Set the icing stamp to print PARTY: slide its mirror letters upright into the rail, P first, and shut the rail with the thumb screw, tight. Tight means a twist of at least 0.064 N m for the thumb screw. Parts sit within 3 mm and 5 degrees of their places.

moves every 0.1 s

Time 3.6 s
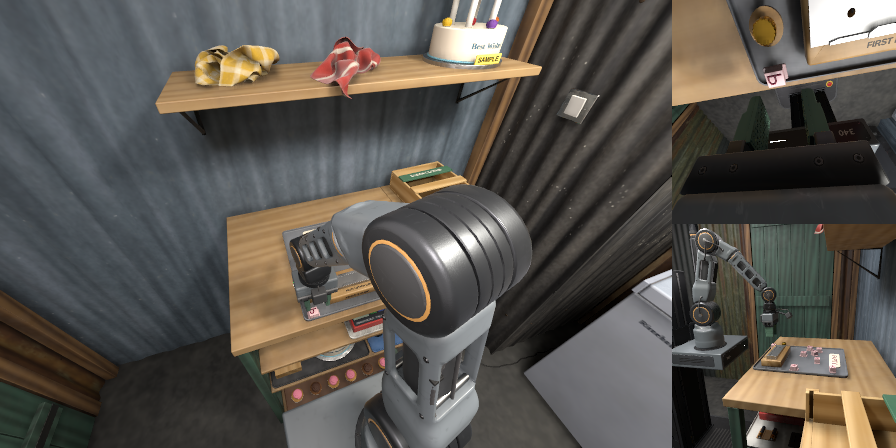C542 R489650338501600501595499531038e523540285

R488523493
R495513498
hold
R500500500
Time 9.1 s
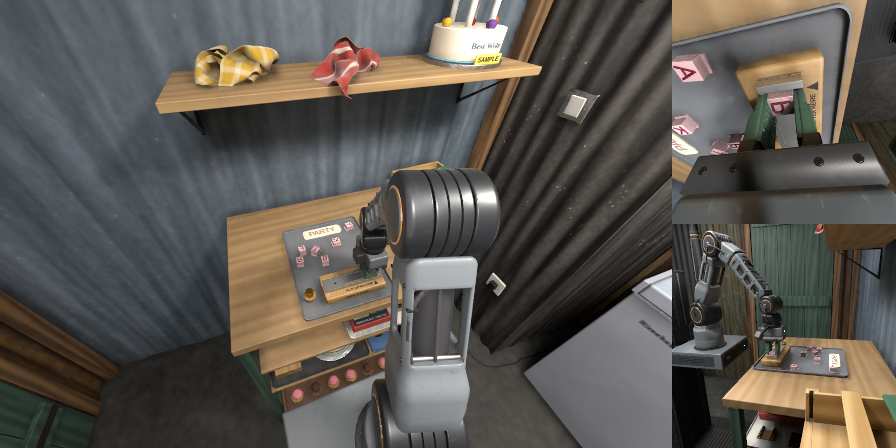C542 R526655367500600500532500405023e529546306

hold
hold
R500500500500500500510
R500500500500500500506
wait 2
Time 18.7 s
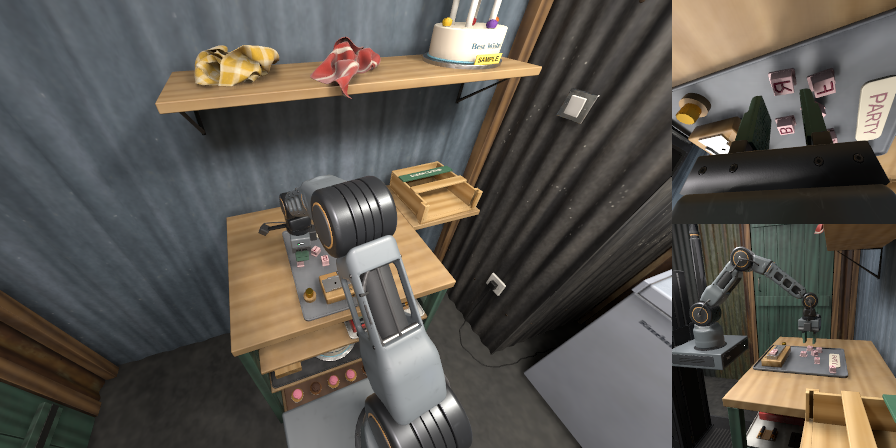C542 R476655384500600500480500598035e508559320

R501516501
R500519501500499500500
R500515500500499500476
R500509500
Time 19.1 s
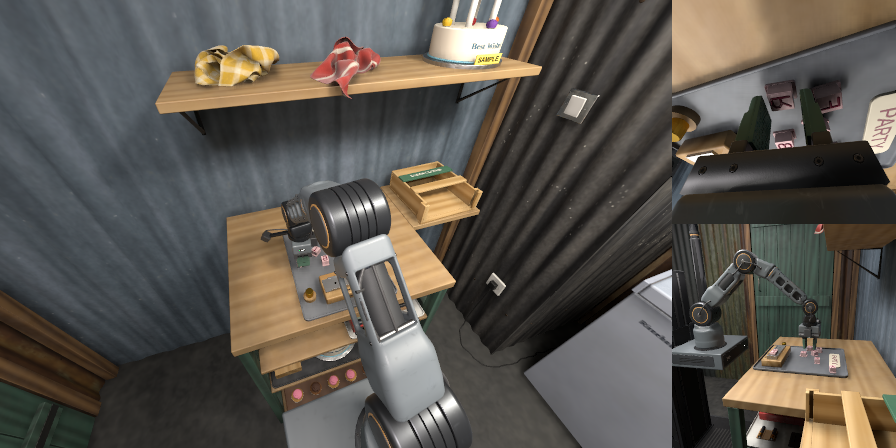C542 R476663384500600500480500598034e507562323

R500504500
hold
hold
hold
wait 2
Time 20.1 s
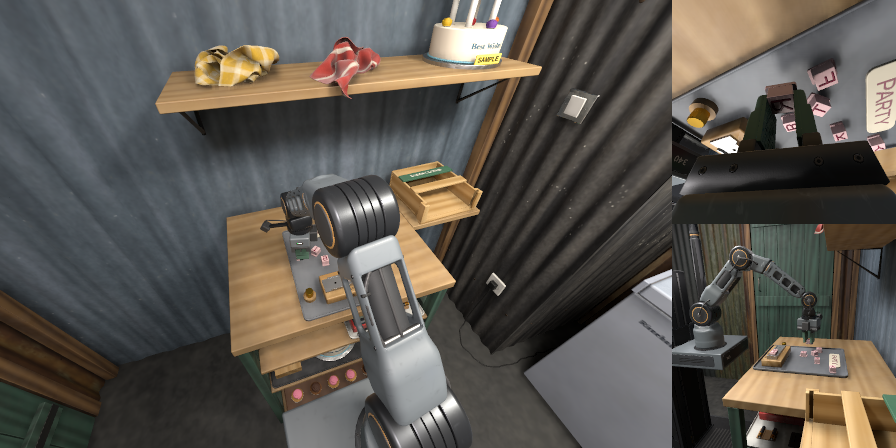C542 R477653383500600500499500600023e508559319

R509489493500547500500
R510496492499553500500
R510499492499555500500
R511499492500555500500
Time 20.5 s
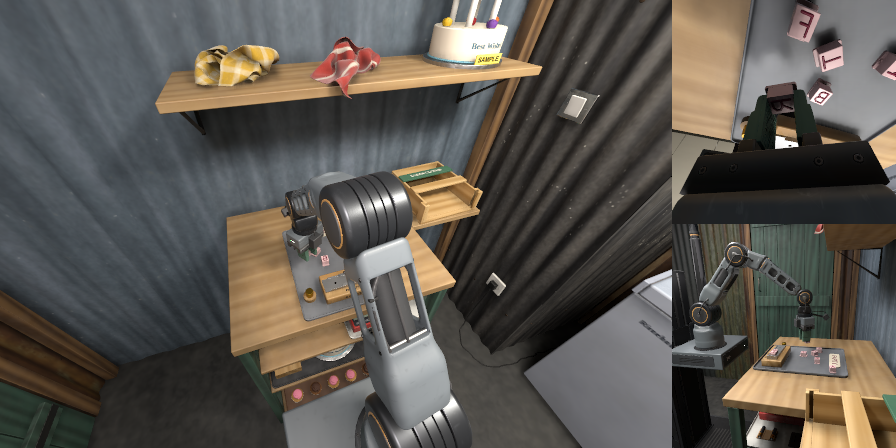C542 R482651380500600500571500570023e511555316

R511499492500555500500
R510499492500555501500
R510499492500556501500
R510499491499556500500
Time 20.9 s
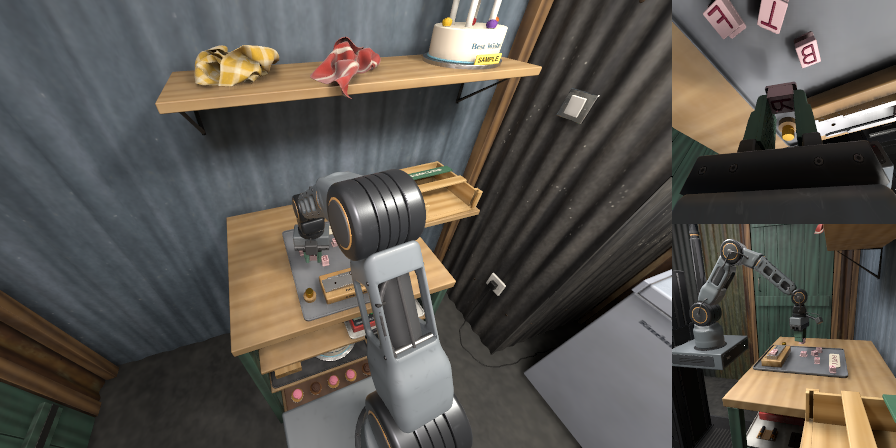C542 R486651376500600500600500493023e514552313

R510499491499555500500
R510499492500554500500
R511499492500554500500
R510499493500551501500
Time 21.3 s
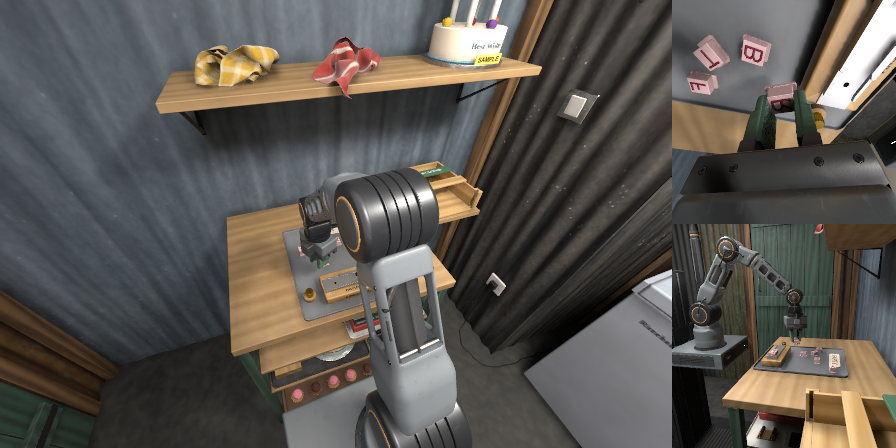C542 R491650372500600500563500422023e516550310

R507499495500540501500
R505500496500527500500
R502500498500514500500
R501500499
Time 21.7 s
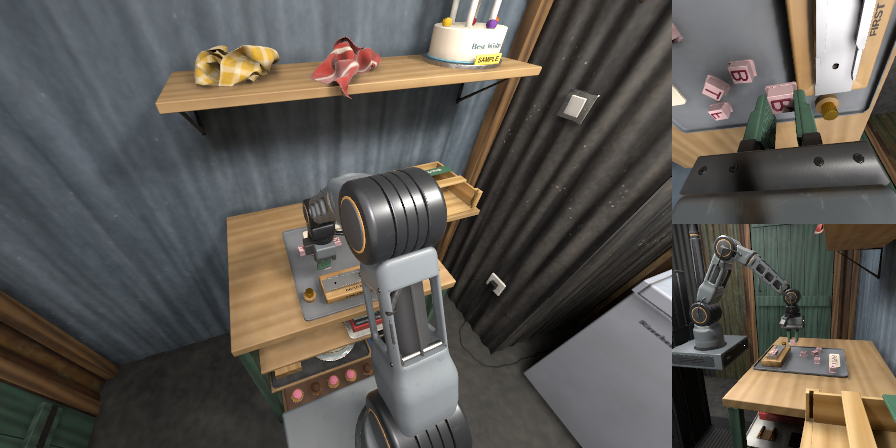C542 R493650371500600500532500405023e517549308

hold
R500500500
R500500498
R500501487
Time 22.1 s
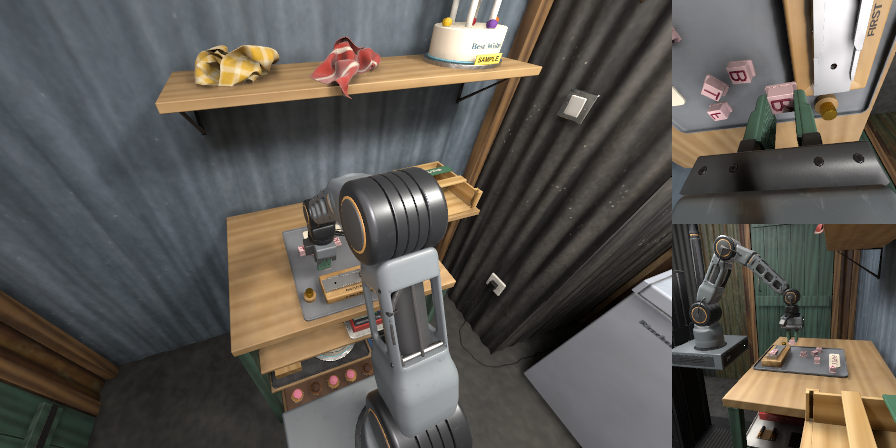C542 R493650371500600500532500405023e518549308

R500502476
R500503468
R500505468
R501509478
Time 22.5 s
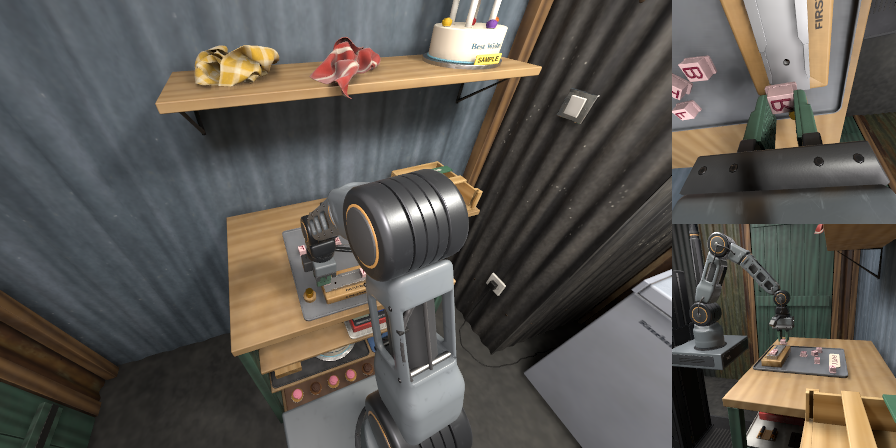C542 R493652358500600501533501405023e519545300

R503512491
R508509500
R513503504
R518503506
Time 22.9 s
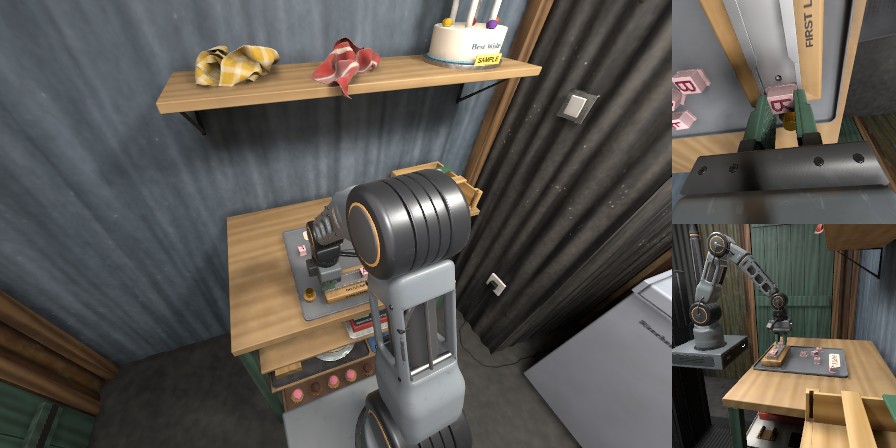C542 R496655357500600500533501405023e520545301

R522503508
R528503510
R532502511
R531501510
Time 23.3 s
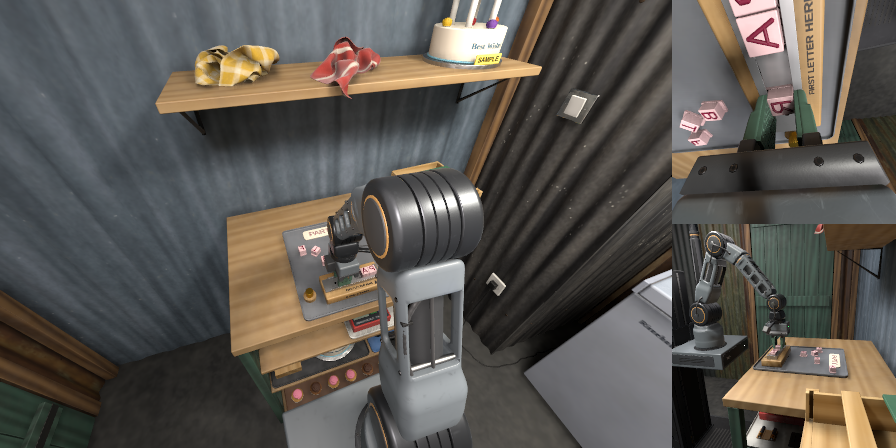C542 R507655361499600500533500405023e523545302

R527501509500500499500
R520501507
R513501505
hold
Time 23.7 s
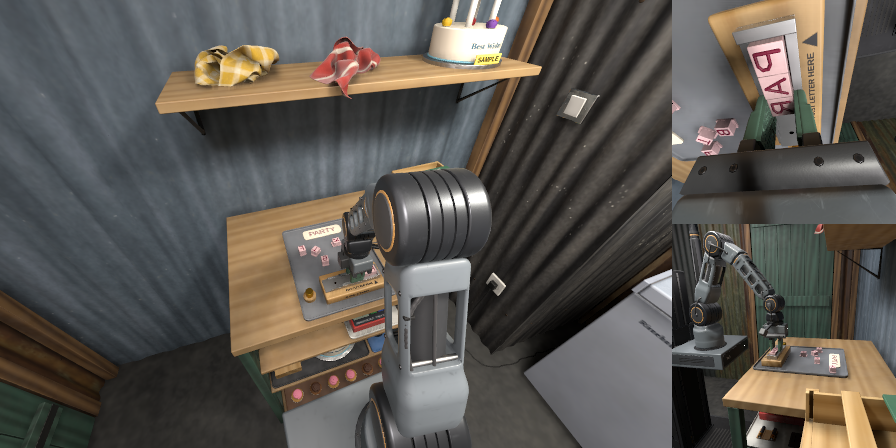C542 R516655364500600500533500405023e526546304

hold
hold
R501501500500500500510
R501501500500500500506
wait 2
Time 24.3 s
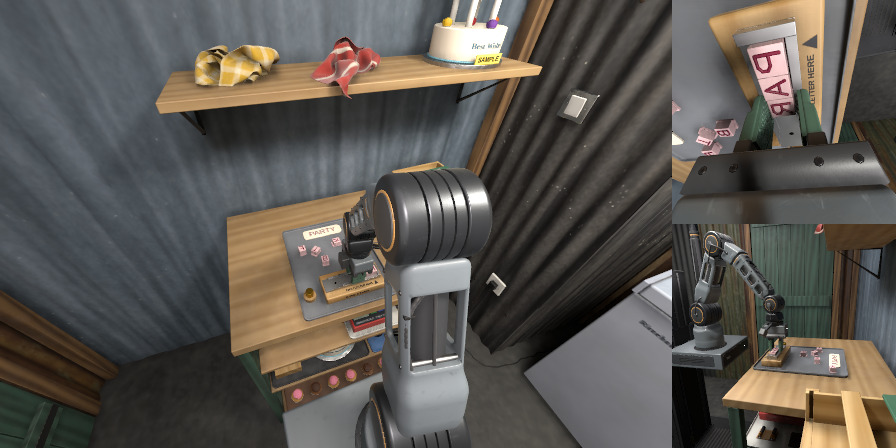C542 R516655364500600500533500405029e526546304

R500500500
hold
R499493501500499500503
R498482502500496500500
R493481507500484500500
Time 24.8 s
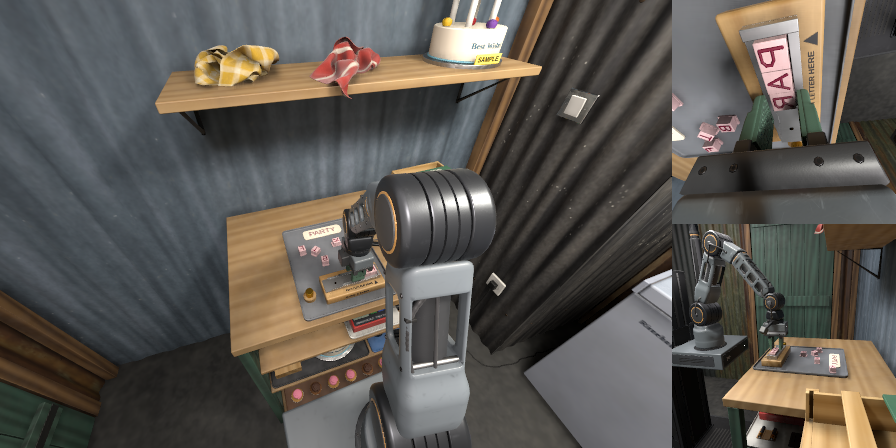C542 R516652364500600500535500406029e526545302

R487490514500467500500
R482499519500456499500
R480501520500452499500
R480501520500451500500
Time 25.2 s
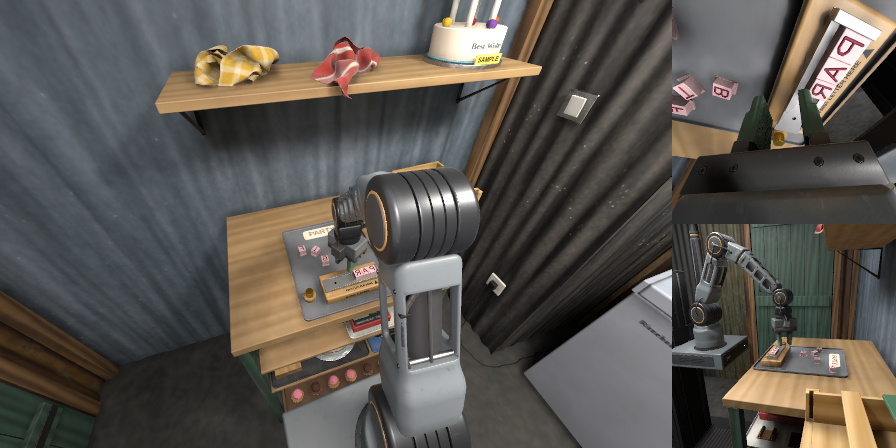C542 R510649370500600500576500435032e524547306

R481501521500450500500
R481501521500450500500
R480500521500450500500
R480500521500451500500
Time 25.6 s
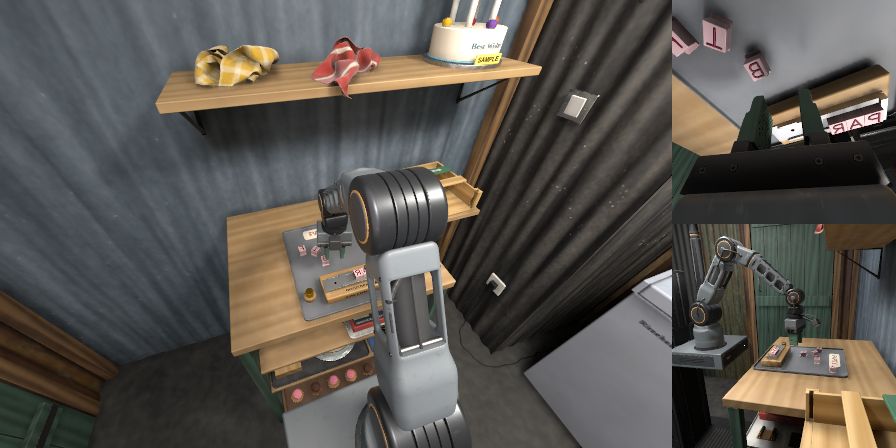C542 R501650379500600499600500506032e519552313

R481501520501451500500
R481502520501451500500
R481502520500454500500
R483507518500464500500
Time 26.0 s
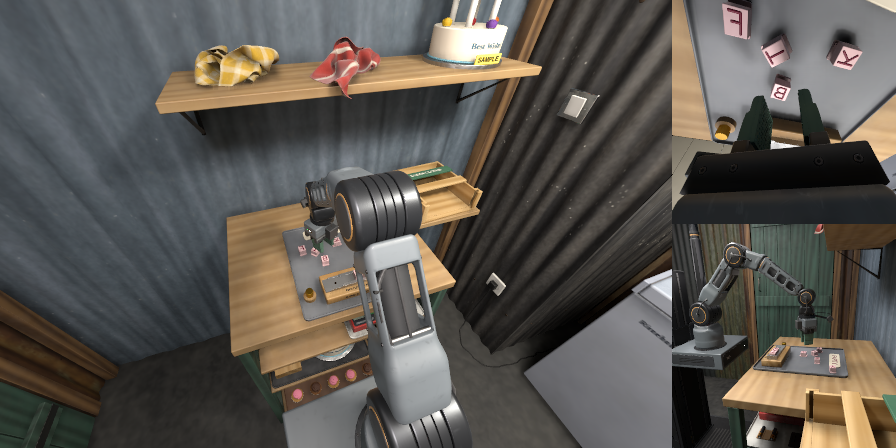C542 R492650390500600500564500577032e515557320

R487514514500480500500
R492514509501493500500
R497507504
hold
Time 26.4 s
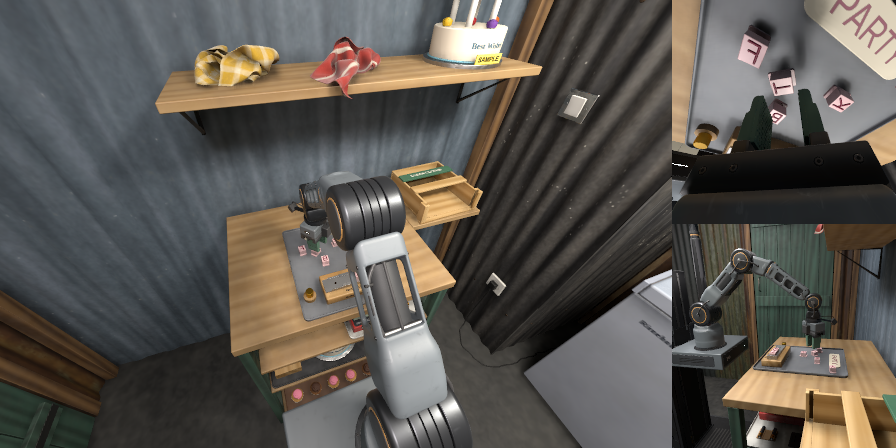C542 R488655394500600500548500588032e512562325

hold
R500500500
R500504500500500500506
R500512500500499500500
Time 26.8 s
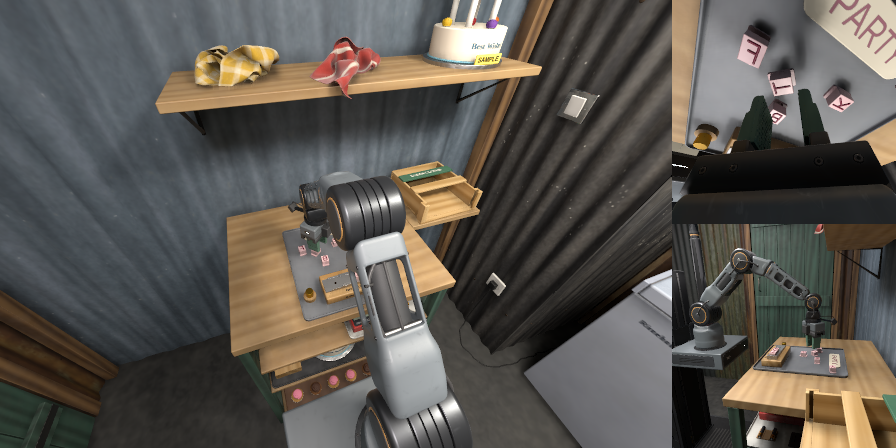C542 R488656394500600500549500587032e512562325

R500518500
R500517501
R500512500500500500479
R500506500
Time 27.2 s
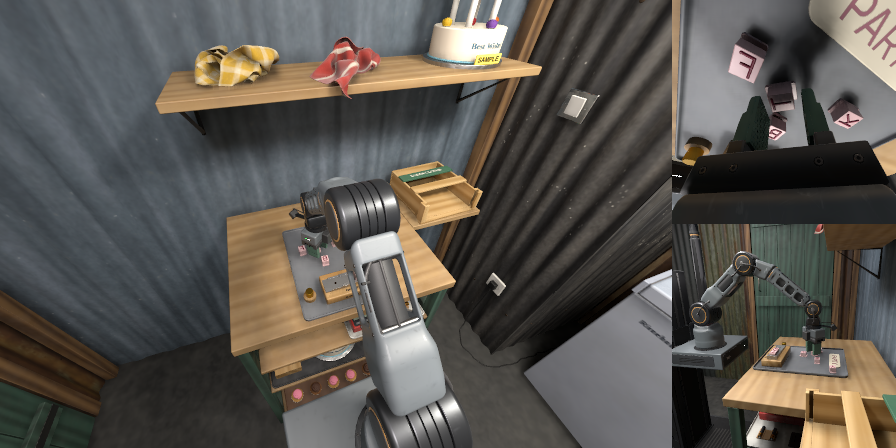C542 R488663394500600500548500588038e511565327

R500502500
hold
hold
hold
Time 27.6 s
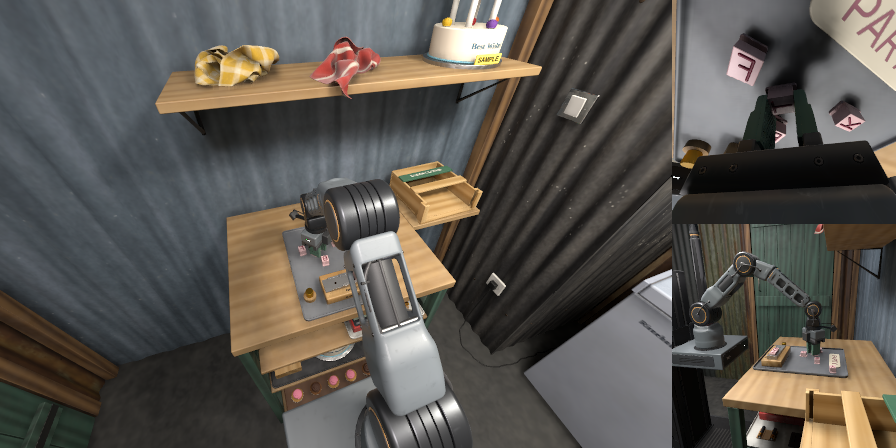C542 R488663394500600500548500588023e511565328

hold
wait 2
R500487500
R500474499500503500500
R501472494500515501500
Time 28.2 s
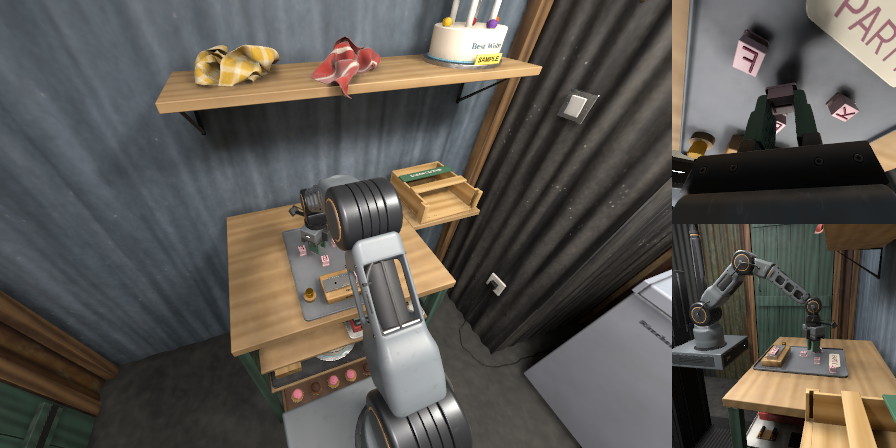C542 R488659394500600500548500588023e512563325

R503478489499529501500
R504487486499541500500
R504495484500547500500
R503499483500549500500
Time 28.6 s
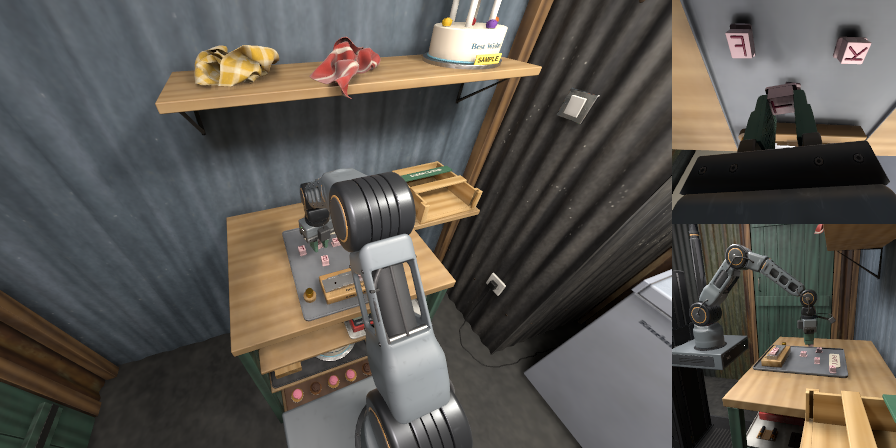C542 R489651388500600500589500546023e514557320

R503499483499550500500
R504499483499551501500
R504499483500551501500
R504499483500551500500
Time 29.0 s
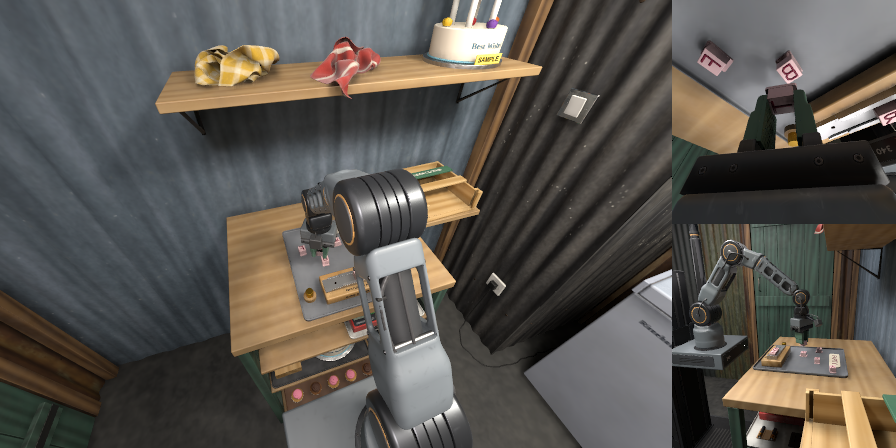C542 R491651380500600500596500472023e516553314

R504499483499550500500
R504499484499549500500
R504499485500545500500
R502499488500535500500
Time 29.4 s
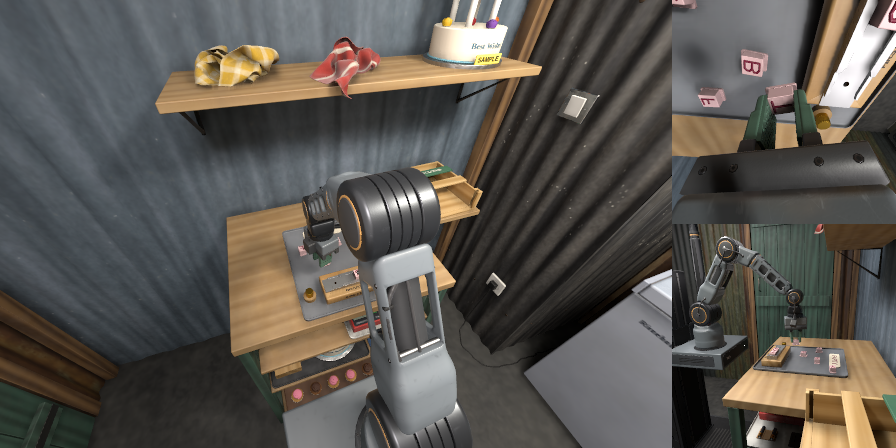C542 R492651374500600500559500419023e517550310

R501499492500524500500
R501499496500512500500
hold
hold
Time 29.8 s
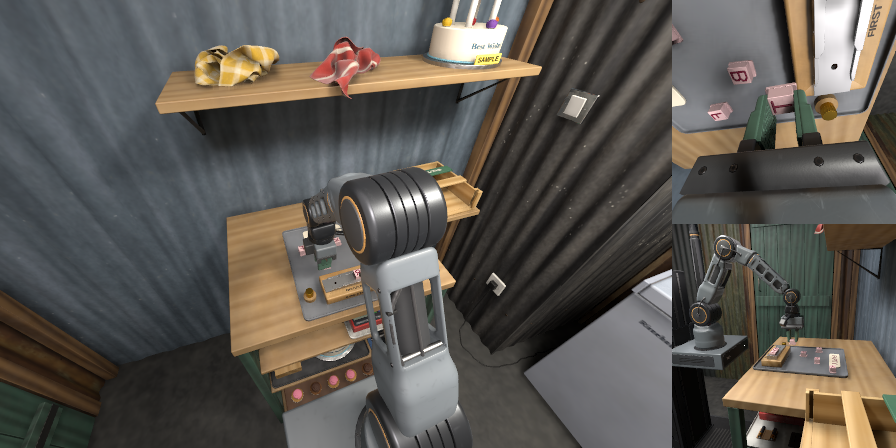C542 R493650371500600500533500406023e517549308

R500500501500500500500
R500500498
R500502487
R500503475
R500503467
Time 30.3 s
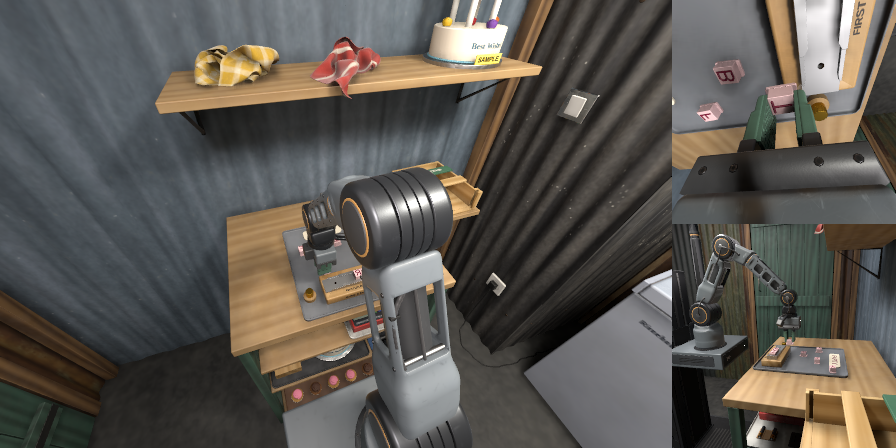C542 R493651365500600500533500405023e518547304

R501505467
R502509479
R504512494
R509509502
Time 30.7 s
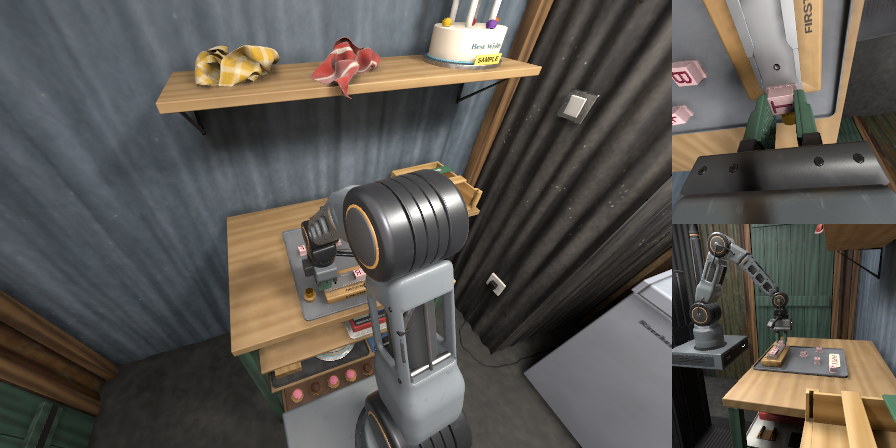C542 R494655356500600500533500406023e519545301

R514503505
R521503507
R526502509
R528502509
